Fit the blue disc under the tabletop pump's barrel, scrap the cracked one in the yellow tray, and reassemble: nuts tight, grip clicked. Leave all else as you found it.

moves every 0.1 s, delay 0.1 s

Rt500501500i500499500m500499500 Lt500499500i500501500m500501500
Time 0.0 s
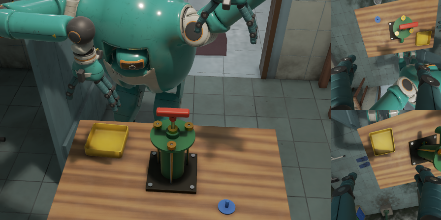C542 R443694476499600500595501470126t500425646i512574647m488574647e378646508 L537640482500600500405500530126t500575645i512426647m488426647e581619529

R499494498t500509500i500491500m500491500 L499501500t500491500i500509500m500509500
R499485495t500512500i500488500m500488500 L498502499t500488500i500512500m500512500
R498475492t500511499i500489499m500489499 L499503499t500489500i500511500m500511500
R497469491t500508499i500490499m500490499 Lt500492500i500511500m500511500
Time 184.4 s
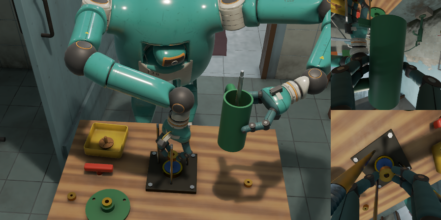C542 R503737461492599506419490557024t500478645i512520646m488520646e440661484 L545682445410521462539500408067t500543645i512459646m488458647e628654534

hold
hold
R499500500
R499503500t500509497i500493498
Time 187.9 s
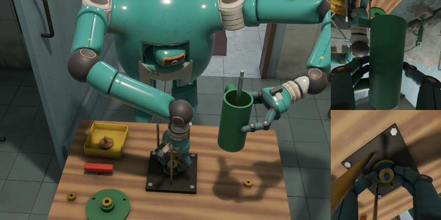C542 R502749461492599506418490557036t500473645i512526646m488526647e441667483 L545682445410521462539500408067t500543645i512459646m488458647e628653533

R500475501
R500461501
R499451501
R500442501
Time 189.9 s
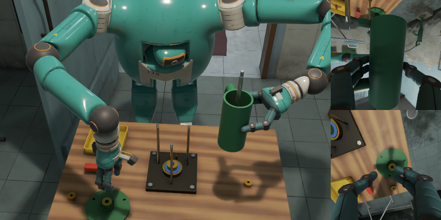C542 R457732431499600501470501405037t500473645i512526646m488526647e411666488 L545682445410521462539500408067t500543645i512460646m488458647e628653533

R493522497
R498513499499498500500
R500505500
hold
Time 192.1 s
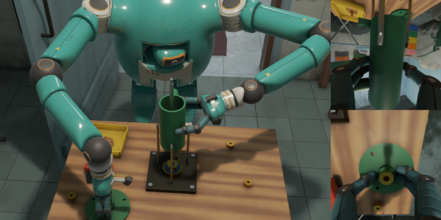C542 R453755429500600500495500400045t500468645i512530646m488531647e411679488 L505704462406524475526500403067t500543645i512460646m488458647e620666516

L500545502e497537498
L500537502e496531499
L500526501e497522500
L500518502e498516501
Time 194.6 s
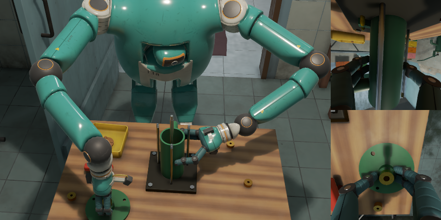C542 R453755429500600500495500400031t500476645i512524646m488524646e411679488 L505734462406524475526500403067t500543645i512460646m488459647e617693516

hold
hold
R500485500 L499505501t500463490i500531493m500532493
R499470501 L499508501t500487498i500511499m500511499
R498453505t500537481e489472504 L500509501t500501500i500499500m500499500
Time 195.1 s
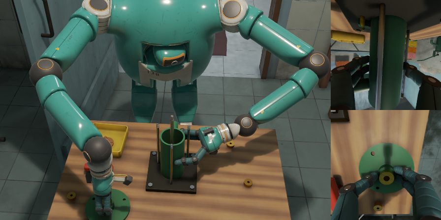C542 R452754429500600501495501400031t500476644i512524646m488524646e411678488 L505734462406523475525500403067t500543645i512459646m488458647e617693516

R495443513500501500500 L500511501t500502500i500498500m500498500
R491438521 L500509500500499499500t500502500i500497500m500497500
R488438528500501500500 Lt500503500i500496500m500496500
R487440531t500536482m500469487 Lt500506500i500492500m500493500
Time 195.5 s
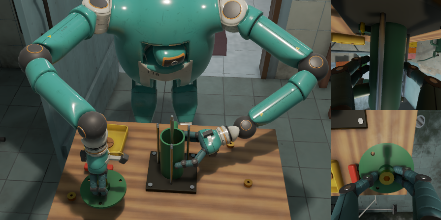C542 R450733434500600500494500400031t500476645i512524646m488524646e403666492 L504737462406523475526500403073t500547645i512457646m488456647e617695516

R487440532500501500500 L502500501
R488440532i500471488 L511500503t500503501i500496500m500497500
R488441531501501500500e482473521 L521499506m500499500
R489446528e485476520 L533498510
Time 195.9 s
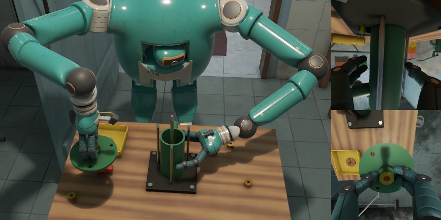C542 R445709448500600500493499400031t500476645i512524646m488524646e392655500 L506737463406524475526500403085t500552645i512450647m488450647e618695517

R490452525500501500500e488480517 L541497512t500499500e522481524
R492461521e491485514 L545497512e521479525
R494470515e495489510 L541497511e517482524
R497482508e498494505 L525498507e510490515
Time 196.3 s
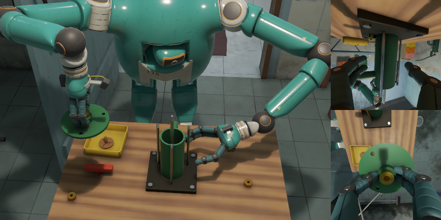C542 R440690458500600499491499400031t500476645i512524646m488524646e387646508 L522736467406524474526500404084t500551646i512450647m488450647e626688527

Re500497502 L509499503e503497506
hold
hold
hold
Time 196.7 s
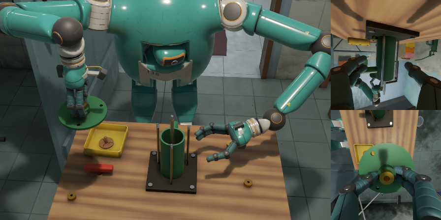C542 R439686460500600500492500400031t500476645i512524646m488524646e386645509 L529736469406524475526500403084t500551646i512450647m488450647e629685531

hold
L501501500
R501496500
hold
hold
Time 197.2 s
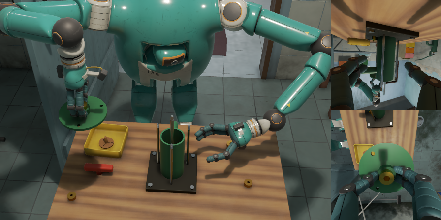C542 R440686460500600500492500400031t500476645i512524646m488524646e386645509 L529736469406524475526500403084t500551646i512450647m488450647e629686531

hold
R513497501 L509489502504501491500t500492500i500509500m500508500
R526498501 L517478504507502483500t500488500i500512500m500512500
R533498502 L522474503508501479500i500512500m500512500e502443504
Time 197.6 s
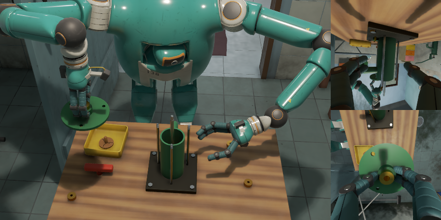C542 R443686460500600500491500400031t500476645i512524646m488524646e387645508 L531733469408532477525501403076t500547646i512454647m488454647e629681530

R532498502 L523478502509501479500t500494500i500512500m500512500e500455508
R531498501 L522479500510501478500t500495500i500512500m500512500e498463506
R535498501 L524487492512501473500t500489500i500512500m500512500
R543499502e529495484 L529500480515501466500t500488500i500505500m500505500
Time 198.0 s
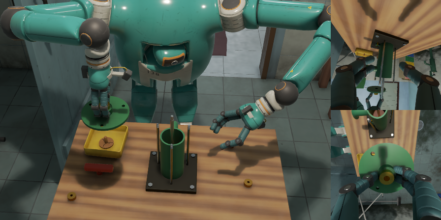C542 R457687461500600500491500400031t500476645i512524646m488524646e396644502 L541725470423562484525506403052t500537646i512469647m488469647e629661533

R547498502e534492484 L533510469516501461500t500493500i500505500m500505500
R544498501e533494486 L533519461516501460500t500492498i500508498m500509498
R537498501e530497488 L528525461515501463500t500498500i500502500m500502500
R527498501e522499492 L521526467513501468500t500490498i500506499m500506499
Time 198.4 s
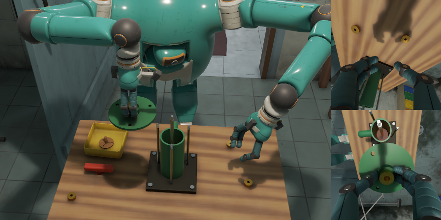C542 R476687461500600500492500400031t500476645i512524646m488524646e409642495 L556731457467594504529514405032t500526645i512477646m488477646e618653517

R517497501e513499496 L515524476509501476500t500500501i500498501m500498501
R508497501e506498499 L507521487505501487500
Re502498500 L502517496
Rt500535483m500470487 L500510500
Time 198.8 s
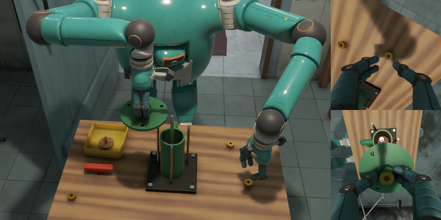C542 R482688461500600500492500400031t500476645i512524646m488524646e416642492 L562741449495599515532516407031t500524646i512477647m488477647e600655500

hold
hold
hold
R500496501
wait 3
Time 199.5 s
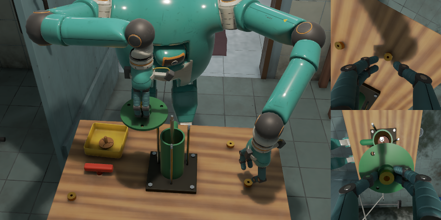C542 R482688461500600500492500400031t500476645i512524646m488524646e416642492 L562743448495599515532516407032t500525646i512476647m488476647e600657499

R511496500503500500500 L500509500
R522496500506501500500 L500518500
R533497500508501499500 L501524500
R536497499509500499500 L501523500
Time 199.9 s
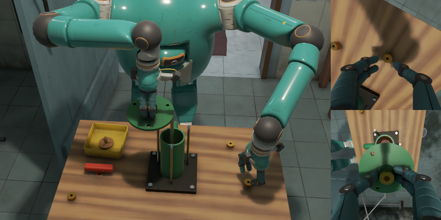C542 R486687461500600504491504400031t500476645i512524646m488524646e421643491 L562746448495599515532516407032t500525646i512476647m488476647e599659499

R533498500509500499500 L500518501
R528501500507500499500 L499514501
R516506500504500499500
R506509500 L500502500
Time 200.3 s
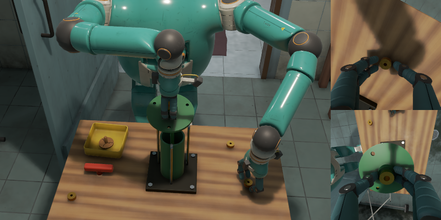C542 R501689461502598518491518402031t500476645i512524646m488524646e436645488 L562755448495599515532516407032t500525645i512476647m488476647e598663497

R500505500 L500501501t500501500
hold
R499497500
Lt500502500
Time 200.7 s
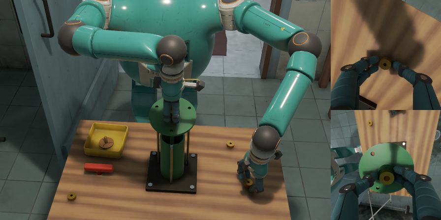C542 R502692461502598518491518402031t500476645i512524646m488524646e437647487 L562755448495599515532515407032t500525645i512476647m488476647e598663497

hold
hold
R500498500e501496501 Lt500502501
R500500501e501498500
R500502501e499500500
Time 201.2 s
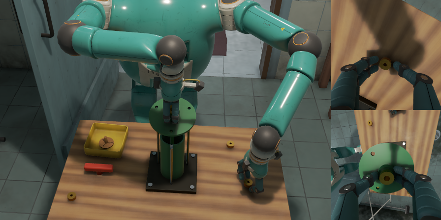C542 R502692461502598518491518402031t500476645i512524646m488524646e437647487 L562755448495599515532516407032t500525645i512476647m488476647e598664497

R500502500e498502500
R499502499e500502499 Lt500502501
R499502498e501502499
R500502498e501500500
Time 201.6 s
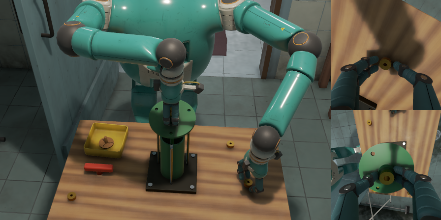C542 R502694461502598518491518402031t500476645i512524646m488524646e436648487 L562755448495599515532515407032t500525645i512476647m488476647e598663497

R500502499e501499500
R500501500
R500501500 Lt500503501
R500502500499500501500
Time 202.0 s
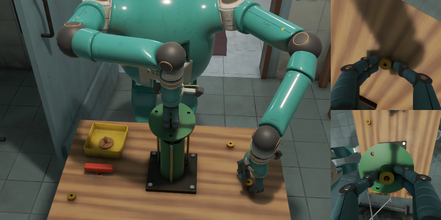C542 R501696460502598518491518402031t500476645i512524646m488524646e436648486 L562755448495599515532515407032t500525645i512476647m488476647e598664497

R500502501496500501500
R500501501496500500500
hold
hold
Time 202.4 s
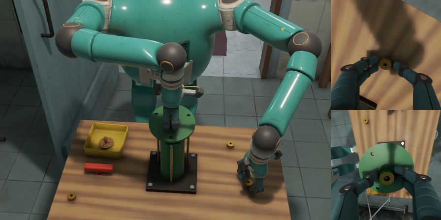C542 R501698461501599515491515402031t500476645i512524646m488524646e435649486 L562755448495599515532515407032t500525645i512476647m488476647e598664497

hold
hold
Lt500503501
Rt500534484i500470487
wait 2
R500502501495500501500 Lt500496500i500505500m500506500
R500507503490500501500 Lt500495500
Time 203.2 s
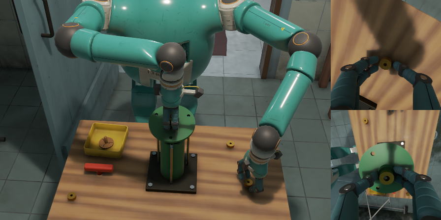C542 R501698461502599514491514401031t500476645i512524646m488524646e435649486 L562755448495599515532515407032t500525646i512476647m488476647e598664497

R500510504490500501500 Lt500495500i500505500m500506500
R501510503493500501500 Lt500495500i500505500m500504500
R501511502496500500500 Lt500496499i500503499m500503499
R501509501 Lt500487495i500510496m500510496
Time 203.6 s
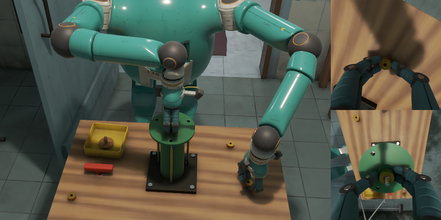C542 R502703461500600501491501400031t500476645i512524646m488524646e432649487 L562755448495599515532516407021t500520645i512481647m488482647e598664497

R500504501500500500500 Lt500479490i500517493m500517493
Lt500478489i500518493m500516493
Lt500480491i500517494m500515494
Lt500485494i500513496m500511496
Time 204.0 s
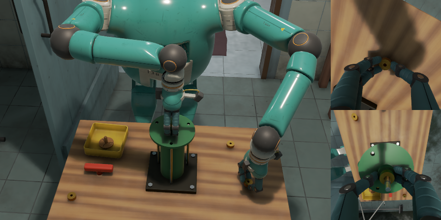C542 R502706462500600500491500400031t500476645i512524646m488524646e432650486 L562755449495599515532516407016t500517644i512483646m488485646e598664497

Li500514495m500512496
hold
L500499500m500511496
hold
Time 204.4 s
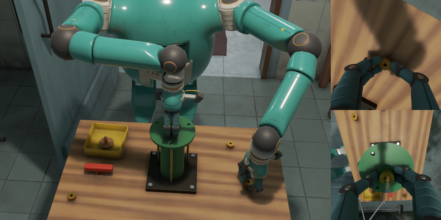C542 R502707462500600500491500400031t500476645i512524646m488524646e432650486 L562755448495599515532516407016t500517644i512483646m488485646e598664497

Lt500485494i500513496
hold
L500499500
Lt500486495i500512496m500510497
R500500500 Lt500487495m500509497
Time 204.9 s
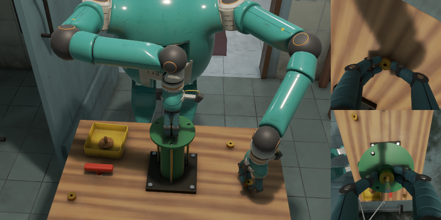C542 R502707462500600500491500400031t500476645i512524646m488524646e432650486 L562755448495599515532516407016t500517645i512483646m488485646e598664497

R500506500 Li500511496
R500510500 Lt500487495m500508497
R500509500 Lt500488495i500510496
R500505501
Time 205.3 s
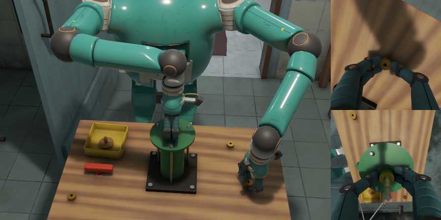C542 R502710462500600500491500400031t500475645i512524646m488524646e432652486 L562755448495599515532516407017t500518645i512483646m488485646e598664497

hold
hold
R499501500t500526490i500478492m500477492
Rt500509498i500492498m500492498
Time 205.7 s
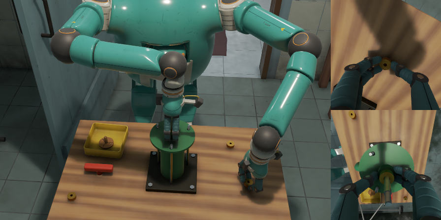C542 R502711462500600500491500400031t500475645i512524646m488524646e432653486 L562755448495599515532516407017t500518645i512483646m488485646e598664497

Rt500499500i500501500m500501500
Rt500498500i500502500m500502500
Rt500498500i500503500m500503500
Rt500497500i500504500m500504500
Rt500496500i500505500m500505500
hold
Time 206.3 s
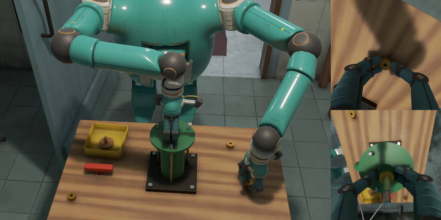C542 R502712462500600500491500400039t500471645i512528646m488528647e431653486 L562755448495599515532516407017t500518645i512483646m488485646e598664497

Ri500502500
hold
L500498500
L500487500
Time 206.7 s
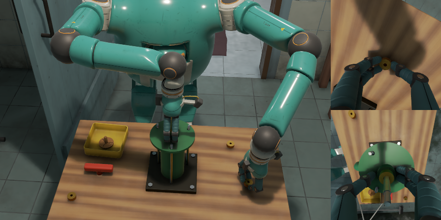C542 R502712462500600500491500400046t500468645i512531646m488531647e431653486 L562755448495599515532516407017t500518645i512483646m488485646e598664497

L499473500
L493461501
R500498500 L487454503500499500500
R500486500 L479449506t500486495i500512496m500509497e497473505
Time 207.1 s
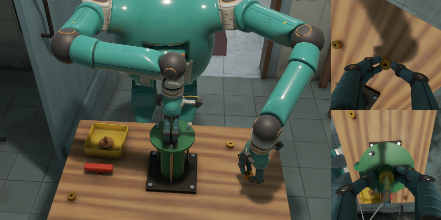C542 R502712462500600500491500400046t500468645i512531646m488531647e431653486 L560742449495599515532516407017t500518645i512483646m488485646e599659499

R500472500 L472448509t500484493i500513495m500511496e493471504
R500458501 L468447510t500482492i500515494m500512495e489471503
R498450500 L466447509
R488454497 L466450510t500483493i500514495
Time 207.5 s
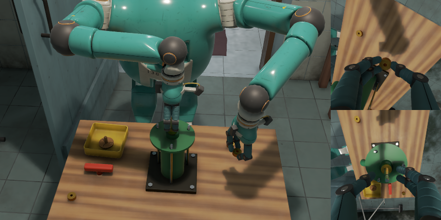C542 R502698462500600500491500400046t500468645i512531646m488531647e432647487 L548720452495599514533515407016t500517645i512483646m488485646e597646501

R475463492499500500500e484481509 L464449510
R461492488498500500500 L461453511
R451519486497500500500 L458455512
R447535484497500501500 L455459513
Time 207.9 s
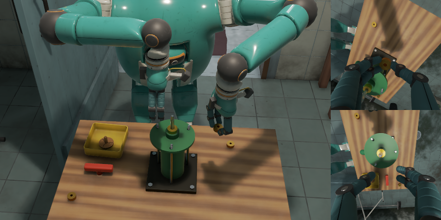C542 R489689458500600498491498400046t500468645i512531646m488531647e425641490 L532699457495599515533515407016t500517645i512483646m488486646e589637501

R448537484497500501500 L452463513
R449538485497500501500 L448471515
R450538485497500500500e461516513 L445480516e460486497
R450539485497499500500 L444491517e460490497
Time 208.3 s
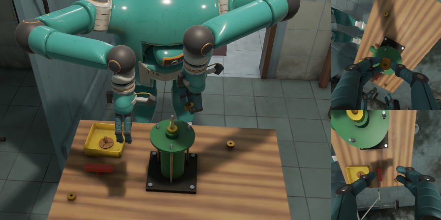C542 R467705451499600493491493401046t500468645i512531646m488531647e406650493 L511685464495599515533516407016t500517645i512483646m488486646e576629500

R450539485497499500500 L448502516e463497496
R451539485497500500500 L464518511t500485494i500513496m500510497e476506494
R451540485497500500500 L481529505t500488496i500510497m500507498e489509494
R452538486496500501500 L494528501t500487495i500511496m500508497
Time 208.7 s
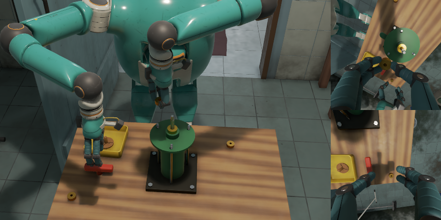C542 R448719446500599490491490401046t500468645i512531646m488531647e392657500 L493686469496599515533515407016t500517645i512483646m488485646e561628498

R454537487497500501500 L498521501
R462533489497500500500 L500511501
R470529491 L501504500
R482525494
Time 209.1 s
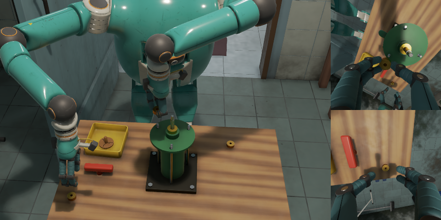C542 R429735441499599486492486401046t500468645i512531646m488531647e384663506 L491696470495599515533516407017t500518645i512483646m488485646e560631496

R493520497
R499511499
R500503500
R500500501
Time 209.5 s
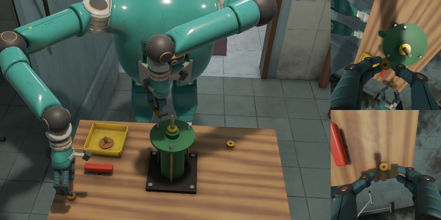C542 R424743439499599485492485401046t500468645i512531646m488531647e383667506 L492696470495599515533516407017t500518645i512483646m488485646e560631496

hold
hold
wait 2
R501509499t500504500i500496500m500496500 L499506500
R501518499t500505500i500495500m500495500 L498514500
